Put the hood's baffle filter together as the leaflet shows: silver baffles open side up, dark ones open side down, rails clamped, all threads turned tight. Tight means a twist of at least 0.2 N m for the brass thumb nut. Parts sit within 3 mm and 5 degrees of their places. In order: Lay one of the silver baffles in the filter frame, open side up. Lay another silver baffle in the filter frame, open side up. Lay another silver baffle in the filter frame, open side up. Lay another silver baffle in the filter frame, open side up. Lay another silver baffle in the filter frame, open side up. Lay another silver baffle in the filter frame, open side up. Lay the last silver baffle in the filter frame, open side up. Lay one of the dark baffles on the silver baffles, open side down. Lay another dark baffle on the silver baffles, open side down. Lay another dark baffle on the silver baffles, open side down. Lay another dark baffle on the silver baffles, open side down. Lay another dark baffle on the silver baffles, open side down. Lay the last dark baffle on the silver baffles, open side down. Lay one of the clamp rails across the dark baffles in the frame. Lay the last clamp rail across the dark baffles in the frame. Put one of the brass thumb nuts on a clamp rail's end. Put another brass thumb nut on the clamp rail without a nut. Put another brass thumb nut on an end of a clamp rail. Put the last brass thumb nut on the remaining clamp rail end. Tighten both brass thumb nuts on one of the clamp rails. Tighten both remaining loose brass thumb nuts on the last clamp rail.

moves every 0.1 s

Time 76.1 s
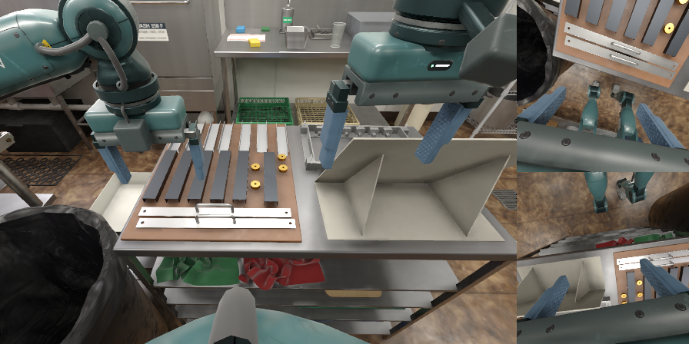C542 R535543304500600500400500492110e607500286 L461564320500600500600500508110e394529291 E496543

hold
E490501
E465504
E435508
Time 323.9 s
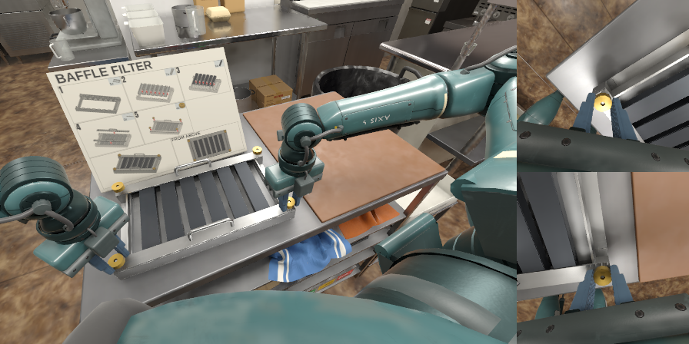C545 R518609330500600499594500535024e590535329 L432606298500600500551500586025e380534245 E470546

R499501502501560501500 L501504499500561500500
R499501502501559500500 L501504499499561499500
R499501502500560500500 L501504499499560500500
R499501502500556501500 L500504499500556500500
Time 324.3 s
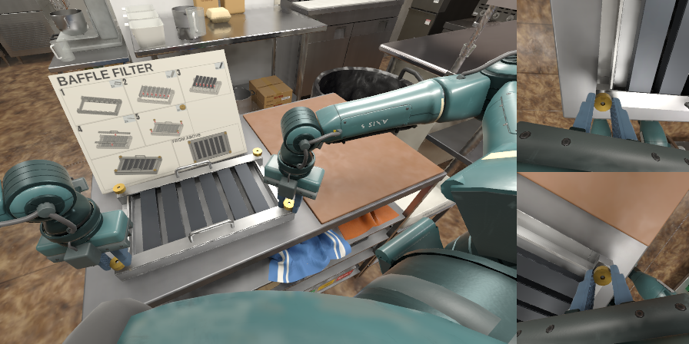C545 R518610330500600500586500448024e590537329 L432608298499600500599501513025e381535246 E470546

R500501502500535500500 L500504499500536499500
R500501501500513500500
L500504499499503500500
hold
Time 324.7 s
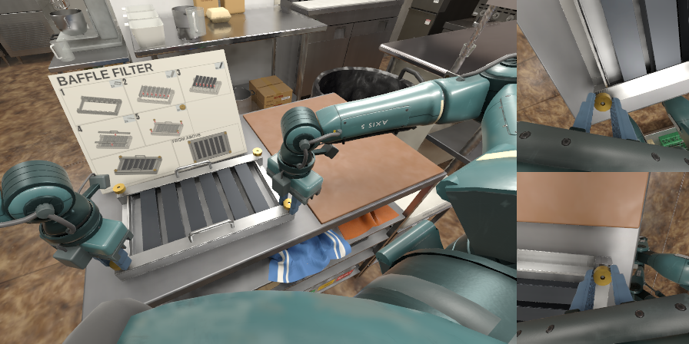C545 R518610330500600500565500424024e590537329 L432608298500600501598500481025e380535246 E470546

hold
R500501501500475500510 L500503499499475500510
R500501501500450500509e500501501 L500502499499450500508e500500501
R500500501501440500500 L500502500499440500500
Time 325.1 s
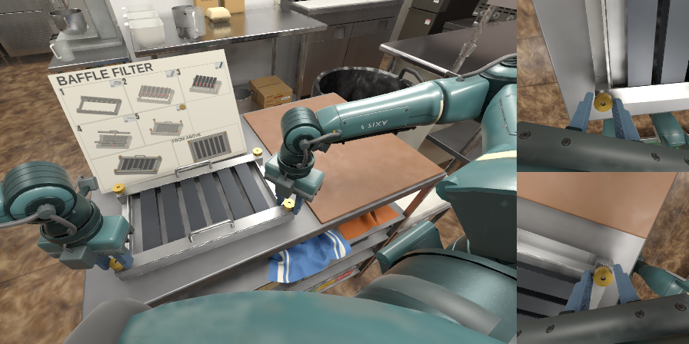C545 R518610330500600500588499452033e590537329 L432608297500600500598500517033e381535245 E470546

R500499500501440500500 L501499500500440500500
R500499500500440500500 L500499500500440500500
R500500500500441500500 L500500500500441500500e500499499
R500500500500440500500 L500500500500440500500
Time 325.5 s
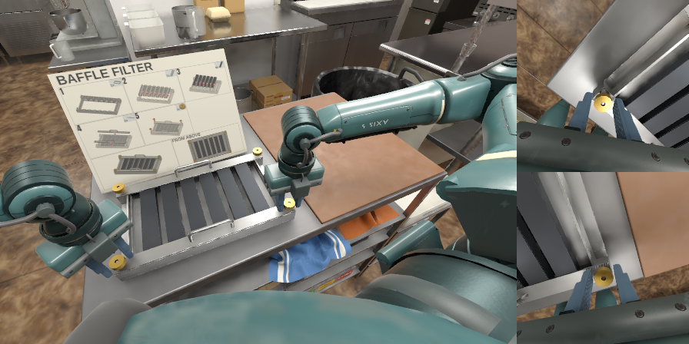C545 R518609330500600500592500539033e591537329 L432608297500600500547500588033e381535245 E470546

R500500500500441500500 L500499500500441500500
R500500501500441500500 L500500500499440500500
R500501500500440500500e496486502 L500501500499440500500e499503501
R500500500500440500500 L500500500500440500500
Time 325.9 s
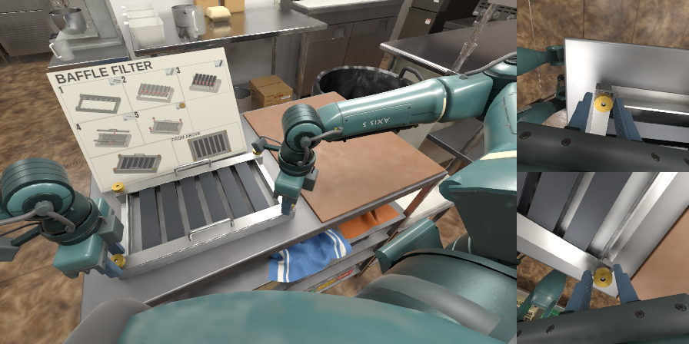C545 R518609330500600500527500596033e590535329 L432607297500600499461500592033e380536245 E470546

R500499500501440500500 L500500500500441500500e499500500
R501501499500441499500 L500501500500441500500
R500500500500440499500 L500500501500440500500
R500500500500441500500e499497500 L500500500499441500500
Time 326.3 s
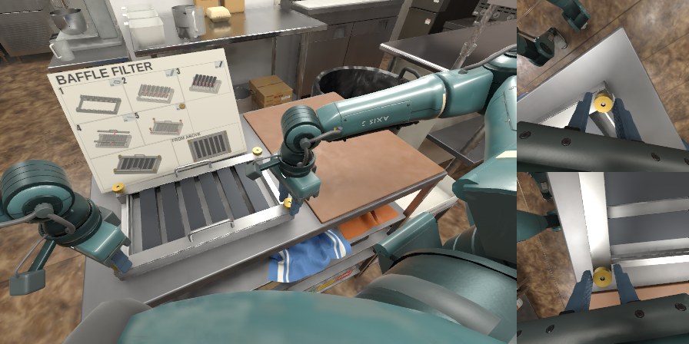C545 R518610330500600500441500581033e590534329 L432608297500600500404500527033e380537245 E470546

R500500500500440500500 L500500499499440500500
R500500500500440500500 L500500500500440501500e500499501
R500500500500440500500e500497500 L500500500500440501500
R500500500500441500500 L500499500499441500500
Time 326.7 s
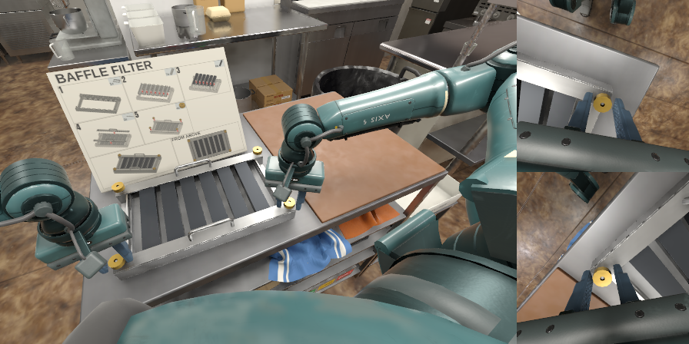C545 R518609330500600500400500504033e590533329 L432607297500600500419500441033e380537245 E470546

R499500501500441499500 L500500500499441500500
R500500500500440499500 L500501500500440500500
R500499500500449500467e499497500 L500500501500449500467
R500500500500490500500 L500500500500490500500
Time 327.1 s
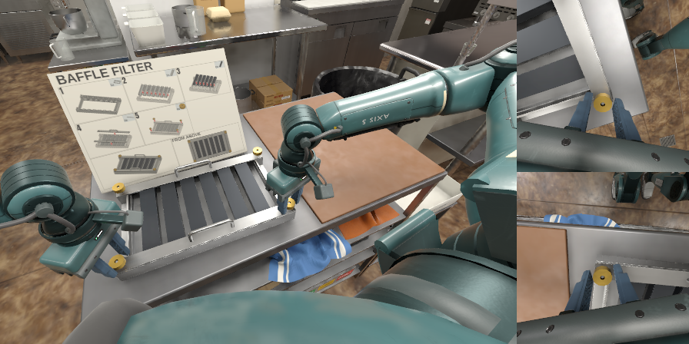C545 R518609330500600500431500428031e589532329 L432608297500600500491500400027e380539244 E470546

R500500500500535500500 L500500500500535500500
R500501500500556500500 L500500500500556500500e500494501
R500501499500560500500e501501500 L500500500501560500500
R500501499500560501500 L500500500501560500500
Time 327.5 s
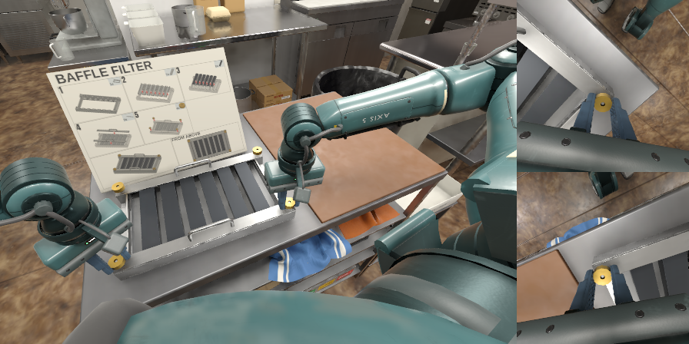C545 R518609331500600500401500487024e589533329 L432607297500600500430500428024e380537245 E470546

R499501499500560500500 L500500500500560500500
R499501499500560501500e500499500 L500500500501560499500
R499501499500559501500 L500500500501559499500
R498501499500560501500 L500500500500560500500
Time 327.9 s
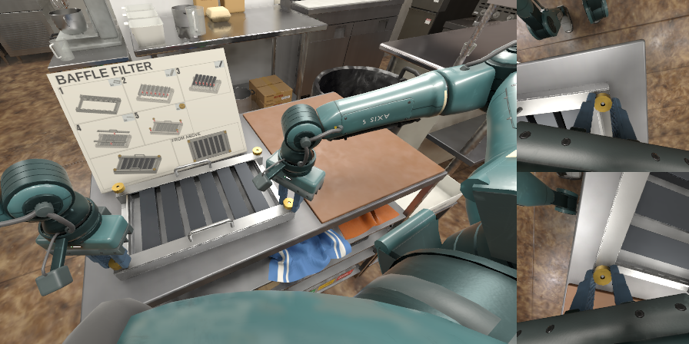C545 R518609330501600500428501569024e590533329 L432608297500600500400500510024e380537245 E470546

R498501500500560501500 L500500500500560499500
R498501500500560501500 L500500500500560499500
R498501500500560501500e499500500 L501500499500560499500e499497501
R498501500500559501500 L501500499500559499500
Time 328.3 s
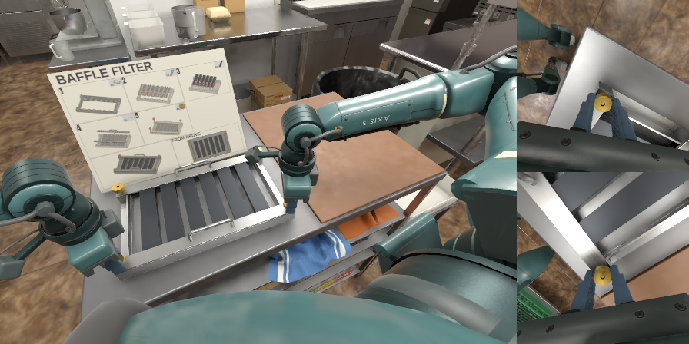C545 R518609330501600499510500600024e590534329 L432608298500600500446500584024e380536245 E470546

R498501501501560501500 L501500499500559499500
R498501501501560501500 L501500499500560499500e500497500
R498501501501560501500 L500500499500560499500
R498501502501560501500e499500500 L500500499500561499500
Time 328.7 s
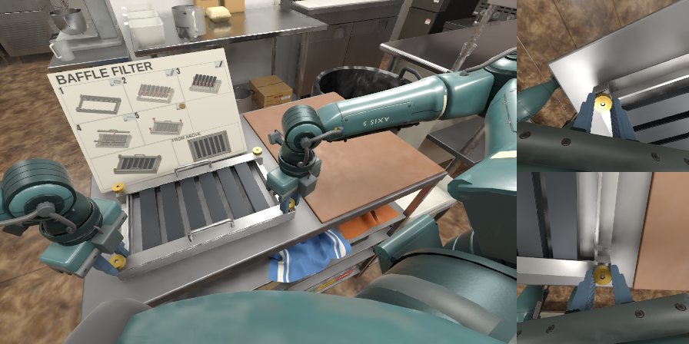C545 R518609330500600499584500555024e590535329 L432608298499600500531500595024e381535246 E470546

R498501502501560501500 L500500499500560499500
R498501502501560500500 L501500499500559499500
R499501502501560500500 L501501499500559499500
R499501502501560500500e500502501 L501501499500561499500e501496501
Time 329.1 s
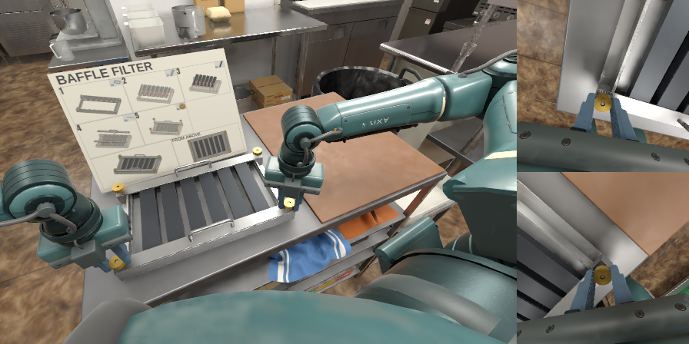C545 R518609330500600499595500469024e590536329 L432608298499600500594501535024e381535246 E470546

R499501502501556500500 L500501499500556499500
R500501502501535500500 L500501499500534499500
R500501502501513500500 L500500499500512499500
hold
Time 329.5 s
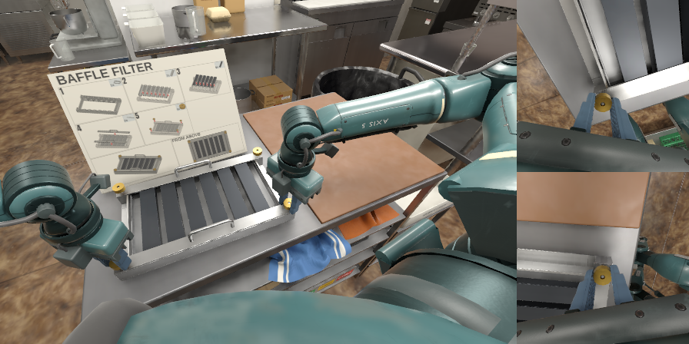C545 R518610330500600500565500424024e590537329 L432608298499600501598501481024e381534246 E470546

hold
R500500500500500500500
hold
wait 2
R500500501501474500510 L500500499499475499510
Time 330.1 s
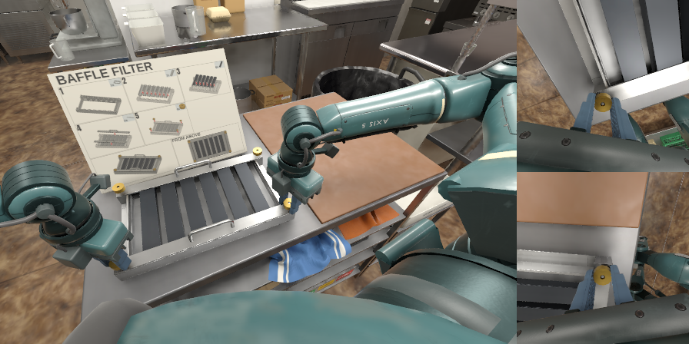C545 R518610330500600500568500427024e590537329 L432608297499600501599501486024e381534246 E470546

R500501501501449500509 L500500500499450499509
R500501501500441500500 L500500500499440499500
R500500500500441500500e500497500 L500500500500440500500e500500499
R500499500500441500500 L500500500500441500500
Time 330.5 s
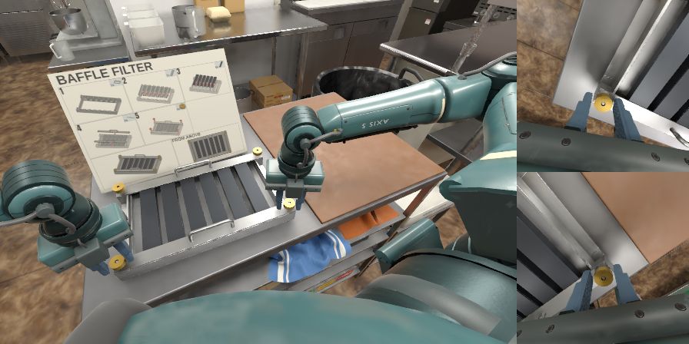C545 R518610330500600500600500506033e591537329 L432608297500600500574500567033e381535245 E470546

R500500500500440500500 L501500500500440500500
R500500500500440500500e499498501 L500500500499440500500
R500500500501441500500 L500500500499441500500
R500500500501440500500 L500500500500441500500
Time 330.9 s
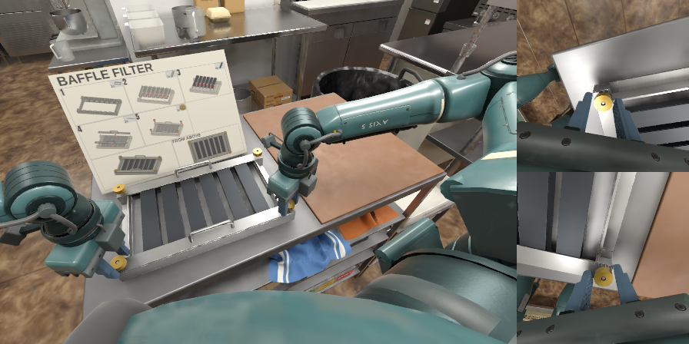C545 R518610330500600500557500582033e590536329 L432609297500600500493500600033e380537245 E470546

R500500500500440500500e499496500 L500500500500441500500e499501500
R500500500500441500500 L500500500500440500500
R500500500500441500500 L500500501500440500500
R501500500500441499500 L500500500499441500500
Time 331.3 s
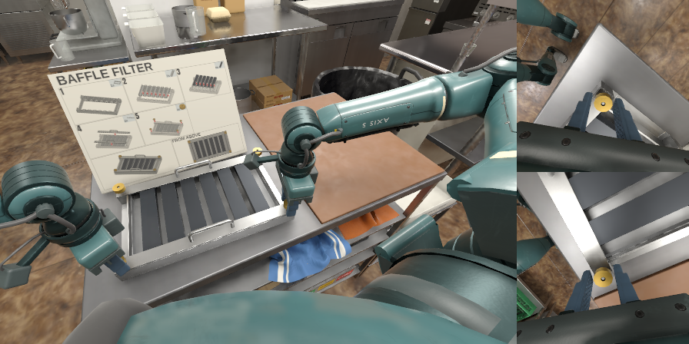C545 R518610330500600500472500596033e590535329 L432608298500600500418500557033e380537245 E470546

R501500501500441499500 L500500500499441500500e500500501
R500500500500440500500e500496500 L500500500500440501500
R500499500500440500500 L500499500500440501500
R500499500500440500500 L500500500500440500500
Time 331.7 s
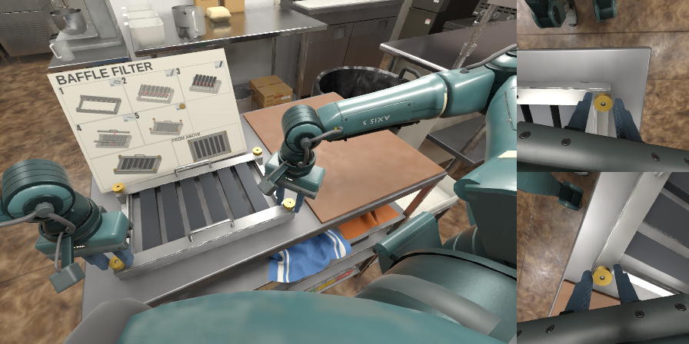C545 R518609330500600500407500537033e590534329 L432608297500600500404500471033e380537245 E470546

R500501500500440499500 L500501500499440500500
R500500500500440500500e499496500 L500500500499440500500
R500500500500440500500 L500499500500440500500e500500500
R500499500500441500500 L500500500500441500500
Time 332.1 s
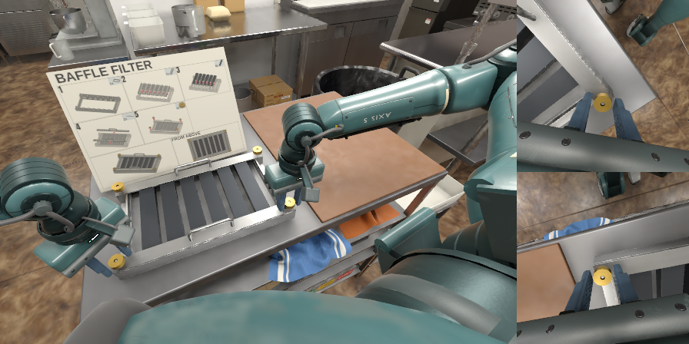C545 R518609330500600500413500450033e590532329 L432607297500600500463500407033e380538245 E470546

R500500500500448499467 L500500500500449500467
R500501500500491500500 L500500500500491500500
R500500500500535500500 L500500500500535500500
R500500500500556500500e501500500 L500500500500555500500
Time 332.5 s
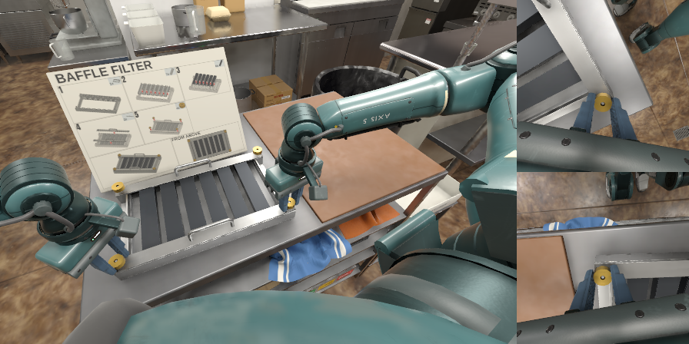C545 R518609330500600500411500455024e590533329 L432607297500600500458500409024e380539244 E470546

R500500500500560500500 L500500500500559500500
R500500500500559500500 L500500500500560500500e501494502
R499500500500560500500 L500500500500561500500
R499500500500560500500e499500501 L500500500501560500500
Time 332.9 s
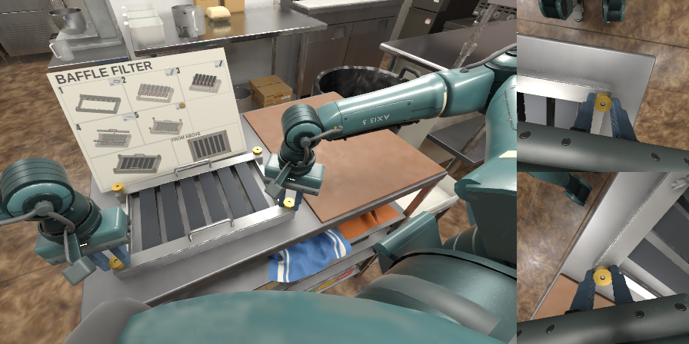C545 R518609330500600500409500542024e590534329 L432607297500600500403500477024e380537245 E470546

R499500500500560501500 L500500500501560499500
R499500500500560501500 L500500500500560499500
R499500500500560500500 L501500500500560499500
R499500500500559501500e500500500 L501500500501559499500e499500500
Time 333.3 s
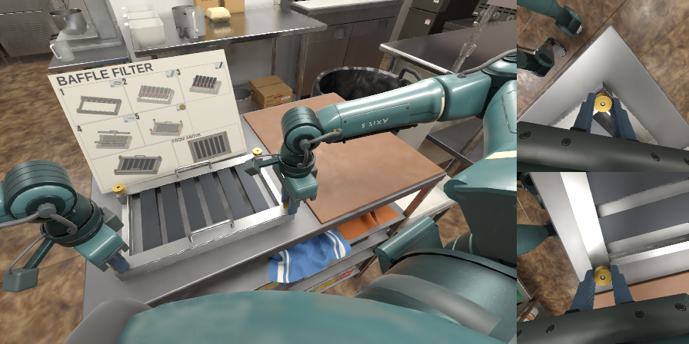C545 R518610330500600500476500597024e590536329 L432608297499600500421500561024e380537245 E470546

R499500500500560501500 L501500500501560499500
R499500500500560500500 L501500500500560499500
R498500500500560501500 L501500500500560499500
R498500500500560501500e500501501 L501500500500560499500e500496501
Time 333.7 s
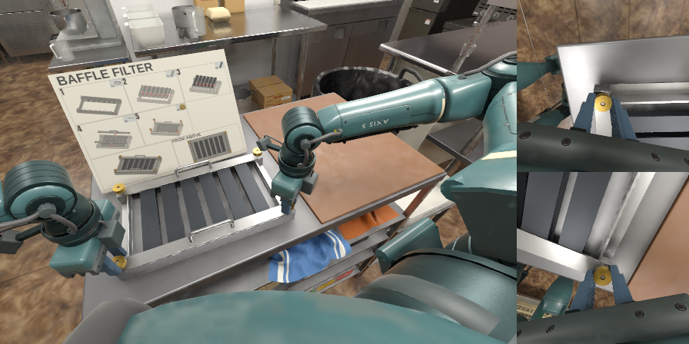C545 R518610330500600500561500579024e590536329 L432608298499600500498500600024e380537245 E470546

R499500501500560501500 L501500500500560499500
R499500501500560501500 L501500500500560499500
R499500501501560500500e500501501 L501500500500560499500
R499500501501559500500 L501501500500559499500
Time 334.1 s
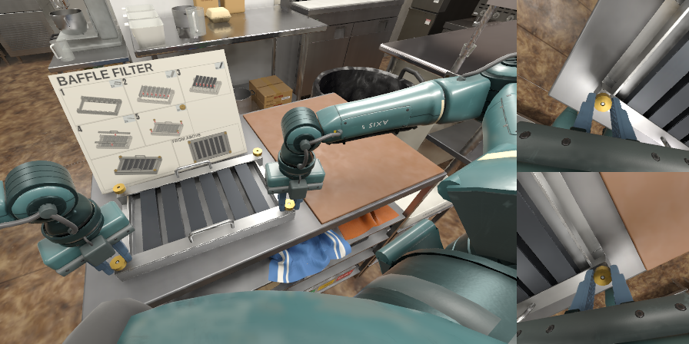C545 R518610330500600500600500501024e590537329 L432608298499600500577501563024e381536246 E470546

R499500501500560500500 L501501499500560499500
R499500501500560500500e500501500 L501501499500560499500e501496500
R499500501501556500500 L501501499500556499500
R500500501501535500500 L501501499500535499500
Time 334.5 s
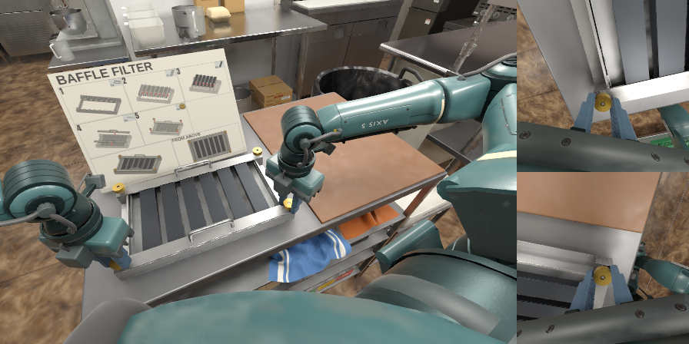C545 R518610330500600500569500427024e590537329 L432608298499600500599501486024e381534246 E470546

hold
R500500501500502500500 L500500499500502499500
hold
hold
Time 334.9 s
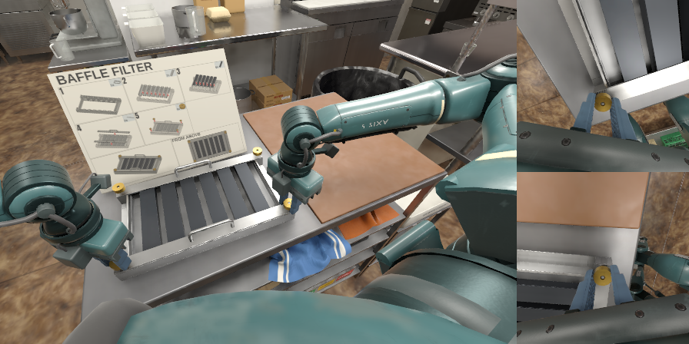C545 R518610330500600500565500424024e591537329 L432608298499600500598501481024e381534246 E470546

R500500500500475500510 L500500500499474499510
R500500500500450500509e500497501 L500500500499449499509
R500500500500440500500 L500500500500440500500
R500500500500441500500 L500500500500441500500
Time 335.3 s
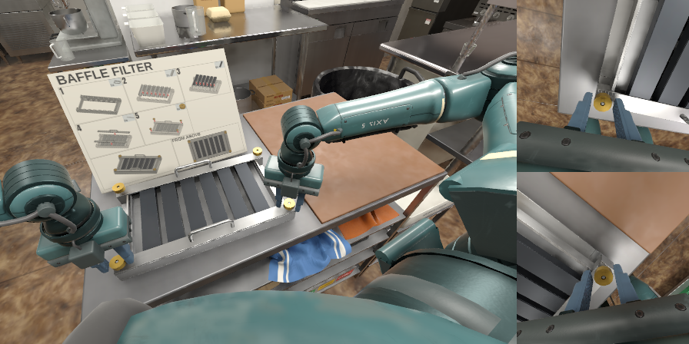C545 R518610330500600500599500484033e590537329 L432608298499600500587501549033e381535246 E470546

R500500500500440500500e500497500 L500500500500440500500e500501498
R500500500500441500500 L500500500500441500500
R500500500500440500500 L500500500500440500500
R500500500500440500500 L500500500499440500500e500499499
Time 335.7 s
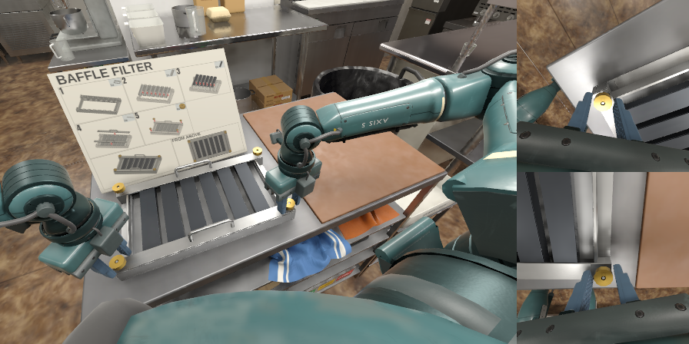C545 R518610330500600500574500567033e590536329 L432608297500600500516500599033e380536245 E470546

R500500500500440500500 L500500500499440500500
R500500500500440500500 L500500500500440500500
R500500500500441500500e500496500 L500500500500441500500e498503498
R500499500500440500500 L500500500500440500500
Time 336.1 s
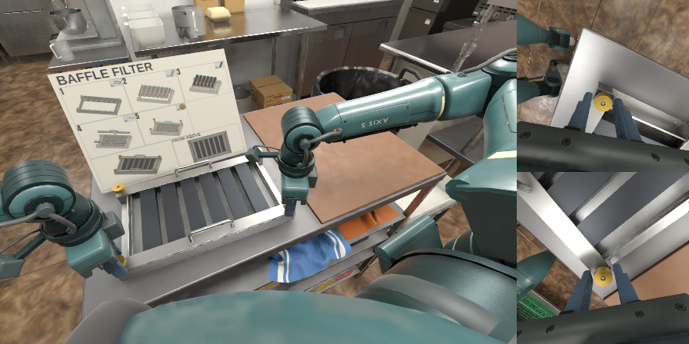C545 R518610330500600500493500600033e590535329 L432608298500600500433500574033e380537245 E470546

R500499500500440500500 L500500500500440500500
R500500500500441500500 L500500500499441500500e500502500
R500500500500441500500 L500500500499441500500
R500500500500440500500e500496500 L500500500500440501500
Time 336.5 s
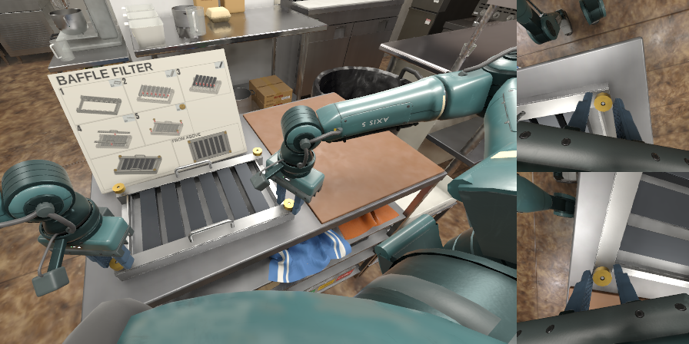C545 R518610330500600500418500557033e590535329 L432608297500600500400500494033e380538245 E470546

R501500500500440500500 L500500500500441501500
R500500500500440500500 L500500500499440500500e499500499
R500500500500441500500 L500500500499440500500
R500500500500440500500 L500500500500440500500
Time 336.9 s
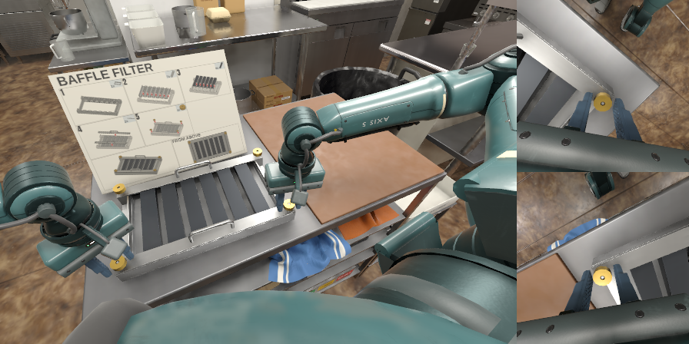C545 R518610330500600500404500471033e590534329 L432608297500600500443500418033e380539245 E470546

R500500500501441499500 L500500500500441500500
R500500500501449499467e498497501 L500500500499449500467e499500499
R500500500500490500500 L500500501500490500500
R500500500500534500500 L500499501500535500500
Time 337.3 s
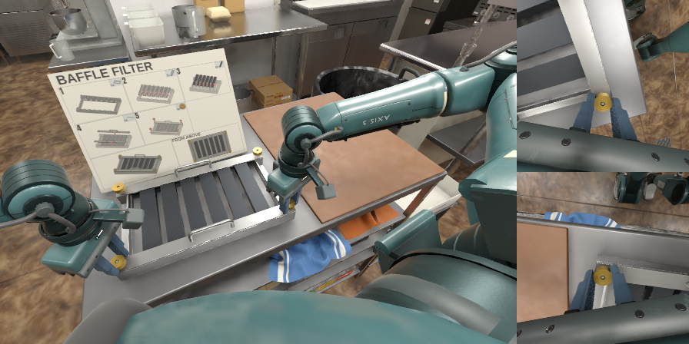C545 R518610330500600500422500437025e590533329 L432608297500600500479500402024e380539244 E470546

R500500500500556500500 L500500500500556500500
R500500500500560501500e501500499 L500500500501559500500
R499500500500560501500 L500500500501559500500e500496500
R499500500500560501500 L500500500501560500500
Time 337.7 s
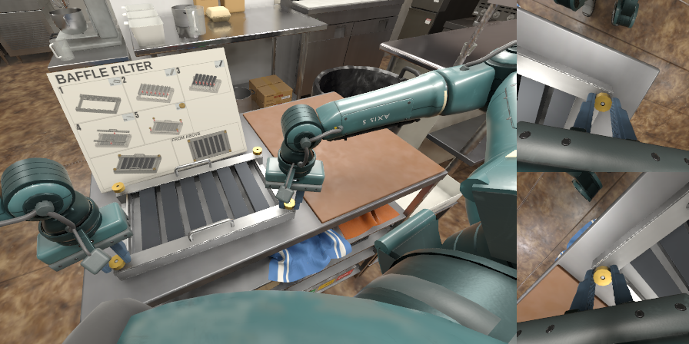C545 R518610330501600500402501521024e590533329 L432608297500600500411500455024e380538245 E470546

R499500500500560501500 L500500500501561499500
R499500500500559501500 L500500500501559499500
R499500500500560501500 L500500500501560499500e500495500
R499500500500560501500 L500500500501560499500
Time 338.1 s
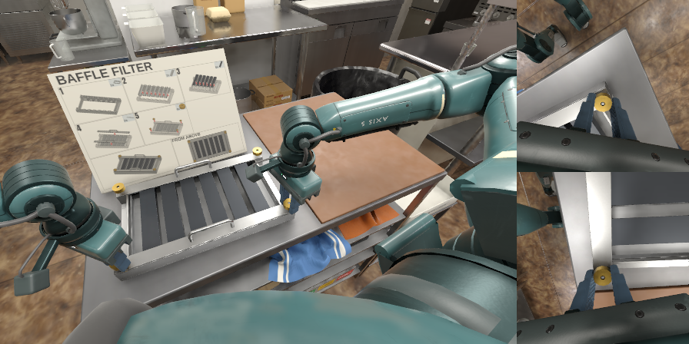C545 R518610330501600500455501589024e590535329 L432608297500600500409500542024e380537245 E470546

R499500500500560501500 L500500500500560499500
R499500500501560501500e501500499 L500500500500560499500
R499500500501560501500 L500500500500560499500
R499500500501559501500 L500500500500559499500
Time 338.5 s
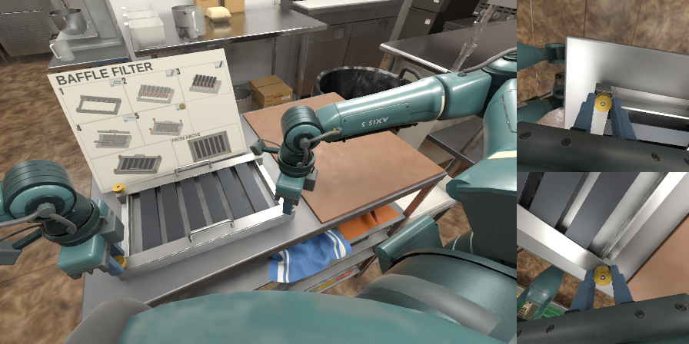C545 R518610330501600499542500591024e590535329 L432608297499600500476500597024e380536245 E470546

R499500500501560501500 L500500500500560499500
R499500500501560501500e501500500 L500500500500560499500e501496500
R499500500501560501500 L501500500500560499500
R499500500501559500500 L500500500500559499500
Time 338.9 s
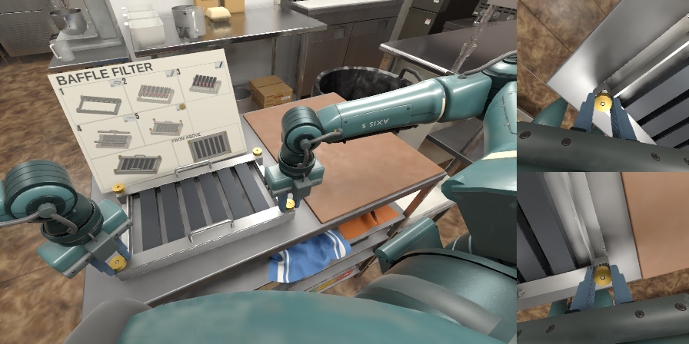C545 R518610330500600500597500523024e590536329 L432608298499600500561501579024e381535246 E470546

R499500500500559500500 L500500500500559499500
R499500500500560500500e500501501 L500500500500560499500
R499500500500560500500 L501500500500560499500
R499500500500556500500 L501500500500556499500e499496499
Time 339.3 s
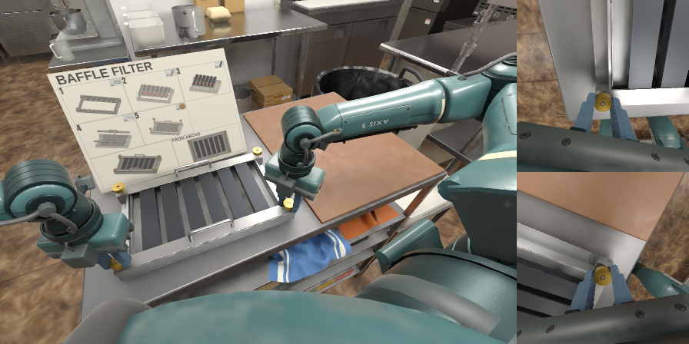C545 R518610330500600500579500439024e591537329 L432608298499600500600501501024e381535246 E470546

R499500500500534500500 L501500500500534499500
R499500500500512500500 L500500500500512499500
hold
hold
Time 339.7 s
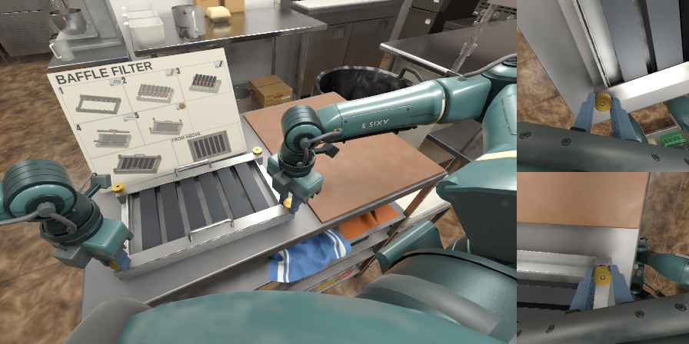C545 R518610330500600500565500424024e591537329 L432608298499600500598501481024e381534246 E470546

R500500500500474500510e500496501 L500500500500475499510
R500500500500449500509 L500500500500450499509
R500500500500441500500 L500500500500441499500
R500500500500440500500 L500500500500440500500
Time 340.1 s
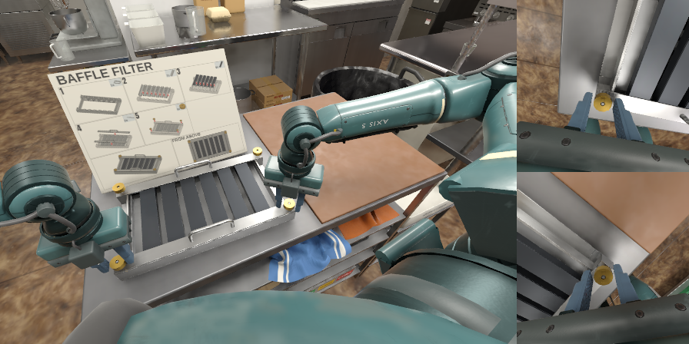C545 R518610330500600500599500484033e590537329 L432608298500600500587500549033e381535246 E470546

R501500500501441500500e500497500 L500500500499440500500e500500499
R501500500501441500500 L500500500499440500500
R500500500500441500500 L500500500500441500500
R500500500500440500500 L501500500500440500500
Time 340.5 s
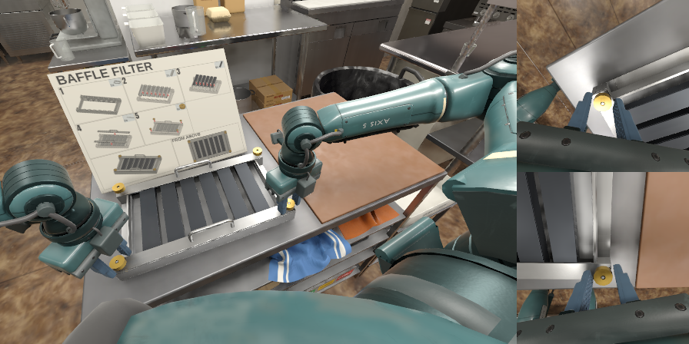C545 R518610330500600500574500567033e591536329 L432608298500600500516500599033e380536245 E470546

R500500500500440500500e498496500 L500500500500440500500e499501500
R500500500500440500500 L500500500500440500500
R500499501500440500500 L500499500500441500500
R500500500500440499500 L500500500499440500500e500501501
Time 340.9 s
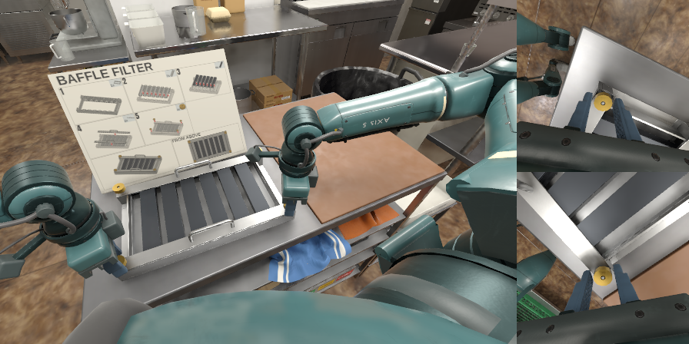C545 R518610330500600500493500600033e590535329 L432608298500600500433500574033e380537245 E470546

R500500500501440499500 L500500500499440500500
R500500500500441500500e500496500 L500500500500441500500
R500500500500441500500 L500500500500441501500
R500500500500441500500 L500500500499441500500
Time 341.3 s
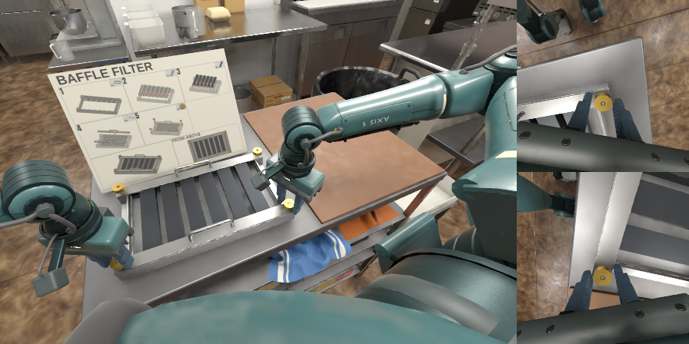C545 R518610330500600500418500557033e590534329 L432608298500600500400500494033e380538245 E470546

R500500500500440500500 L500500500499440500500e499501499
R500499500500440500500 L500500500500440500500
R500499500500441499500 L500499500500441500500
R500500500500441499500e498496501 L500500500499441500500e501501501
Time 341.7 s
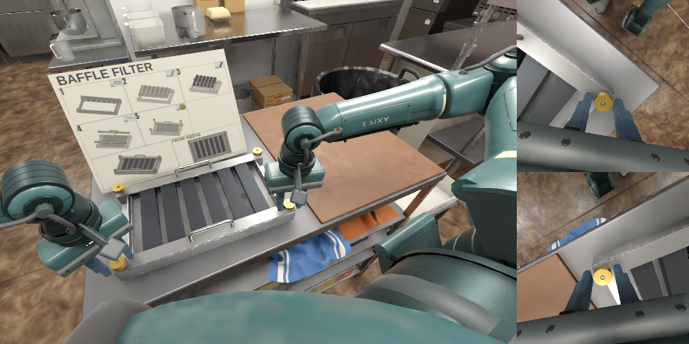C545 R518610330500600500404500471033e590534329 L432608298500600500443501418033e380539244 E470546

R500500500500440500500 L500500500499440500500
R500500500500448500467 L500500500500448500467
R500500500500490500500 L500500500500490500500
R500500500500535500500e500500500 L500500500500535500500
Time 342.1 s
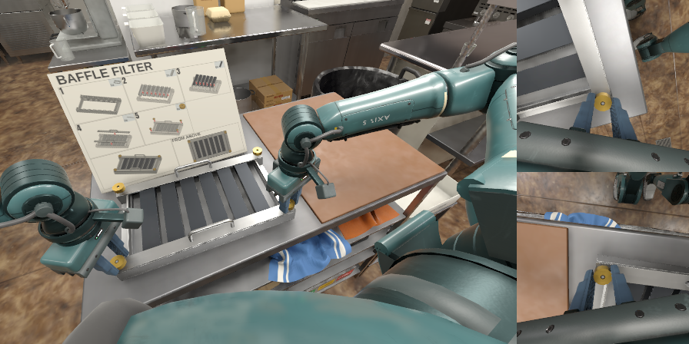C545 R518609330500600500422500437025e590533329 L432608298500600500478500402024e380539244 E470546

R500500500500556500500 L500500500500556500500
R500500500500559500500 L500500500500559500500
R500500500500560500500e500500500 L500500500501560500500e502495502
R500500500500560500500 L500500500501560500500
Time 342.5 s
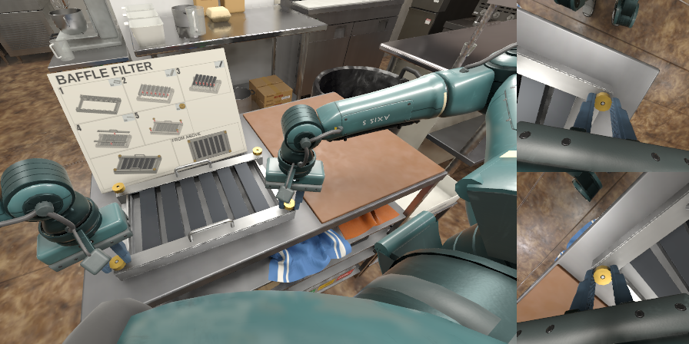C545 R518609330500600500402500520024e590534329 L432608297500600500411500455024e380538245 E470546

R500500500500560501500 L500500500501560500500
R500501500500561501500 L500500500501561500500
R499501500500561501500e499499500 L500500500501561499500
R499501500500559501500 L500500500501559499500
